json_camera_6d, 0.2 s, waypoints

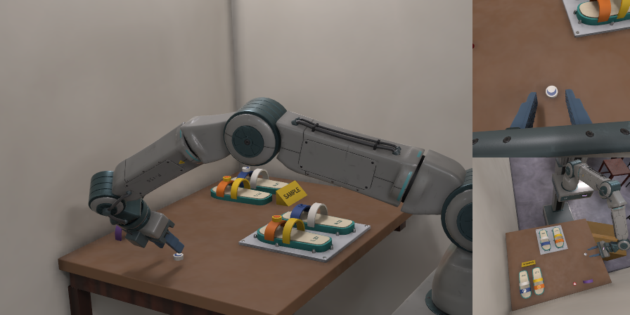R -143 184 1659, 46 52 72, 78 14 -61, 42. Base. Camera 665, -5 -96 -27
{"arm": {"position": [-0.143, 0.184, 1.659], "rotation": [0.417, -0.843, 0.340, 0.782, 0.143, -0.606], "gripper": 0.042}, "base": [0.000, 0.000, 0.000]}

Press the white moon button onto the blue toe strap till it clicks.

{"arm": {"position": [-0.133, 0.194, 1.671], "rotation": [0.419, -0.841, 0.342, 0.784, 0.145, -0.604], "gripper": 0.042}, "base": [0.000, 0.000, 0.000]}
